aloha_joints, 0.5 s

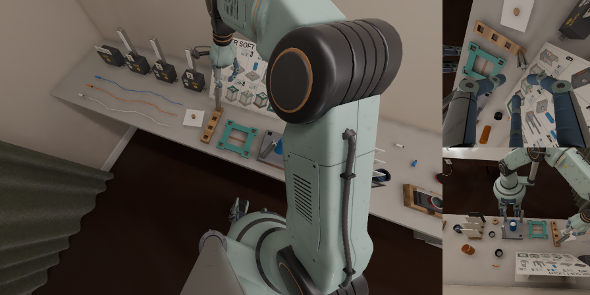R joints -41 38 63 -6 74 42, 461 398 252, 0 -1 -100, 100 1 0, 42, tips 0 -29 146, 25 15 146, -25 15 147. Torso joints 278. Base. Camera 24 231 702, 34 13 -93, 37 -93 0
[-0.720, 0.666, 1.094, -0.102, 1.287, 0.738, 0.30, 0.000, -0.029, 0.146, 0.025, 0.015, 0.146, -0.025, 0.015, 0.147, 0.278, 0.000, 0.000, 0.000]

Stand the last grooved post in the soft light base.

[-0.742, 0.735, 1.024, -0.102, 1.286, 0.760, 0.30, 0.000, -0.029, 0.146, 0.025, 0.015, 0.146, -0.025, 0.015, 0.146, 0.278, 0.000, 0.000, 0.000]
